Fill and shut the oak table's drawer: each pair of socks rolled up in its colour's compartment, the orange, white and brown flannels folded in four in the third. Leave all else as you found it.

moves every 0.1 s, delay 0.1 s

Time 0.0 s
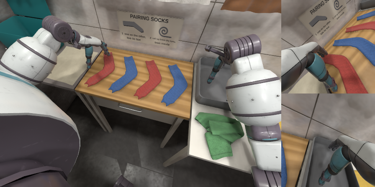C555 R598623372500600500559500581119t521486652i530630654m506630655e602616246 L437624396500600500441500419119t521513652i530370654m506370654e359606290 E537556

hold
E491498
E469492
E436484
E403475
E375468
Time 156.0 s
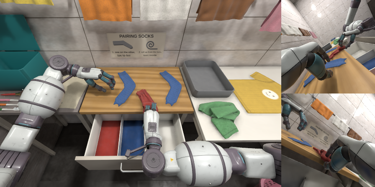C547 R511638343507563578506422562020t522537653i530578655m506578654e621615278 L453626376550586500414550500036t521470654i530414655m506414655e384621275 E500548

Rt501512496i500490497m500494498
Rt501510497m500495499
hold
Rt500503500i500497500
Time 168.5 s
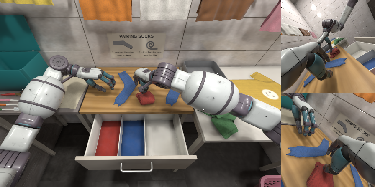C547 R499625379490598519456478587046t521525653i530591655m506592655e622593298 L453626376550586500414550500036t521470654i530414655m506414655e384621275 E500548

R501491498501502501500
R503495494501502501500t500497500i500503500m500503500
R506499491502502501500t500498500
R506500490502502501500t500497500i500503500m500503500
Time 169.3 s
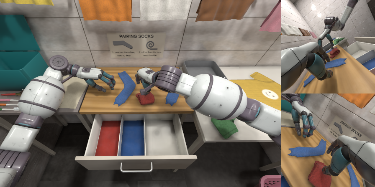C547 R502622374489596524461473588059t521519653i530597655m505598655e626594293 L453626376550586500414550500036t521470654i530414655m506414655e384621275 E500548

R506499491502502501500
R506500491502502500500t500496500i500503500m500503500
R506500491501502500500t500498500
R505501490501502500500t500497500i500503500m500503500
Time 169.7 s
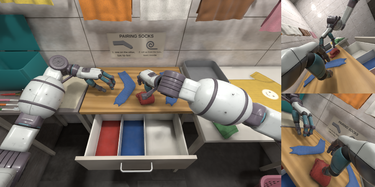C547 R505621370489596527464471589066t521515653i530601655m505601655e629595290 L453626376550586500414550500036t521470654i530414655m506414655e384621275 E500548

R505502491502502501500
R504506493502501501500t501497500i500503500m500502500
R503510494502500501500
R502511494t500497500i500502500m500502500
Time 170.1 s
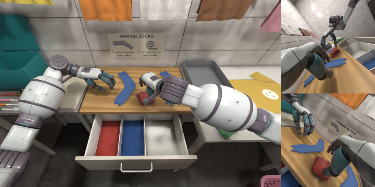C547 R507624366488595530466468588071t521512653i530604655m505604655e631597286 L453626376550586500414550500036t521470654i530414655m506414655e384621275 E500548

R501511496502500500500t500498500
R500511498502500500500
R500511499502500501500e501503495
R500510500
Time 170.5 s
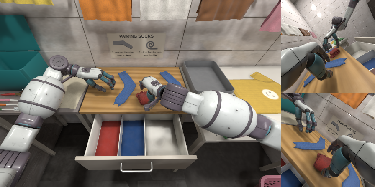C547 R507628365487594532466465587074t521511653i530605655m505605655e632599283 L453626376550586500414550500036t521470654i530414655m506414655e384621275 E500548

R500511500501500501500
R500511500502500501500
R500508500
R500504501
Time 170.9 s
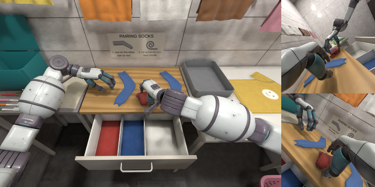C547 R507632365486593534466463587074t521511653i530605655m505605655e632601281 L453626376550586500414550500036t521470654i530414655m506414655e384621275 E500548

hold
hold
hold
hold
Rt500502500i500498500m500498500
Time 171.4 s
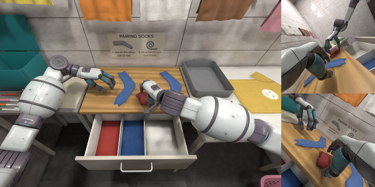C547 R507632366486593534466464587071t521512653i530603655m505604655e632601281 L453626376550586500414550500036t521470654i530414655m506414655e384621275 E500548

Rt500504500m501499500
R500503501t500508500i500495500m501498500
R500503501t501512500i500493500m500496500
R500503500t501514499i500491499m500494499
R500502500i500492499m500494499
Ri500495500m500495500
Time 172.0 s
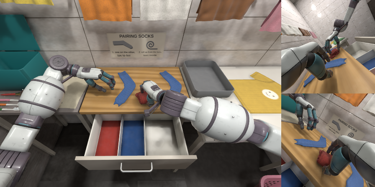C547 R507633365486593534466463587052t522525653i530595654m506599654e632602280 L453626376550586500414550500036t521470654i530414655m506414655e384621275 E500548

Rt499501500m500496500
Rm500497500
Rt499497501i500501500m500499500
R500501500t500494501i500504500m500501500
Rt500492500i500505500m500503500
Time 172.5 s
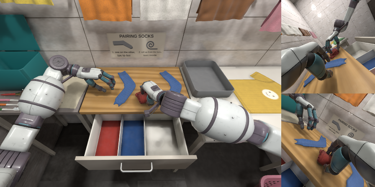C547 R507633366486593534466463587049t521525653i530593654m506595654e632602280 L453626376550586500414550500036t521470654i530414655m506414655e384621275 E500548

Rt500493500i500504500
Rt500493500
Rt500494500
Rt500493500
Rt500498501i500499500m500499500
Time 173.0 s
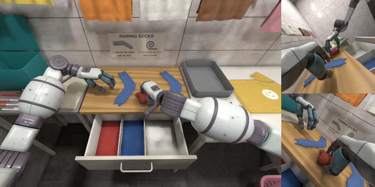C547 R507633366486593534466463587055t521521653i530597654m506597654e632602281 L453626376550586500414550500036t521470654i530414655m506414655e384621275 E500548

Rt500501500
R500502500t500507500i500496500m500498500
Rt501513499i500492500m500496500
Rt501514498i500491499m500496499
R500501500t501511498i500492499m500495499
Rt500507499i500494499m500495499
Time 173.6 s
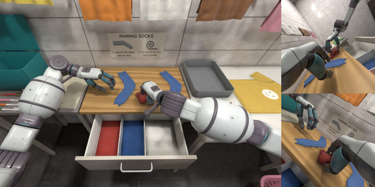C547 R507633366486593534466463587037t522533651i530588654m506593654e631602280 L453626376550586500414550500036t521470654i530414655m506414655e384621275 E500548

Rt500502500i500497500m500496500
Rt500501500i500498500m500497500
R500501500m500497500
Rt500502500i500498500
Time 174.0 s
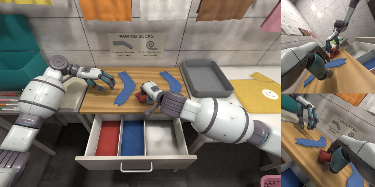C547 R507634366486593534466463587029t522537651i530585653m506588653e632602280 L453626376550586500414550500036t521470654i530414655m506414655e384621275 E500548

Rt500504500i500496500m500497500
Rt500503501i500497500
Rt499500501i500499500
R500501500t499498501m500499501
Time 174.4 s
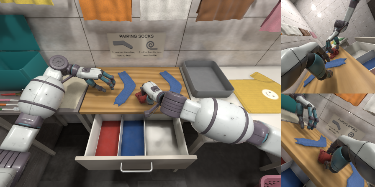C547 R507634366486593534466463587025t522539652i530582654m506585653e632602280 L453626376550586500414550500036t521470654i530414655m506414655e384621275 E500548

Rm500499501
Rt500498501
hold
Rt500498500
R500499501497500499500i500500501
R499498502494500497500t500499500
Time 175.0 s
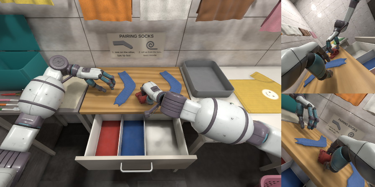C547 R507634365486593534466464587027t522536653i530583654m506585654e631602281 L453626376550586500414550500036t521470654i530414655m506414655e384621275 E500548

R498497504490500496500
R498498504487500495500
R498497505486500494500
R498497505486500494500e488483526
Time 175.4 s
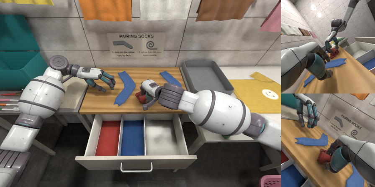C547 R507633366492598520465479591028t522535653i530583655m506585654e627597289 L453626376550586500414550500036t521470654i530414655m506414655e384621275 E500548

R498496505485500495500
R499496505485500495500
R498497505486499494500
R498497506486499494500
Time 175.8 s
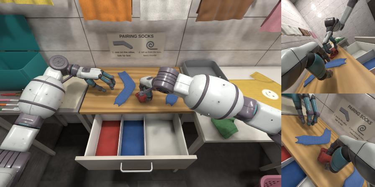C547 R506632367500600499464501593028t522535653i530583655m506585654e622592299 L453627376550586500414550500036t521470654i530414655m506414655e384621275 E500548

R497498506486499494500
R497498506486500494500
R497498506486500494500
R498498506486499494500
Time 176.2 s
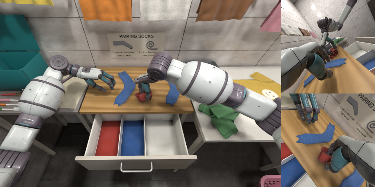C547 R506631369508597479464523590028t522535653i530582655m506584654e613588307 L453626376550586500414550500036t521470654i530414655m506414655e384621275 E500548

R498499506486499495500
R498499506486499495500
R497499506486499494500
R497500506486499494500
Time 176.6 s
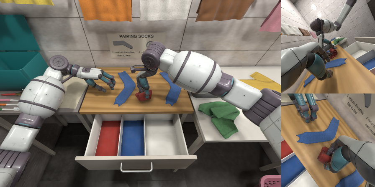C547 R505630370516590460465544583028t522535653i530582655m506584654e604585314 L453626376550586500414550500036t521470654i530414655m506414655e384621275 E500548

R497500506487499494500e476490516
R498500505488499494500
R498499506490500495500
R497502507492500497500
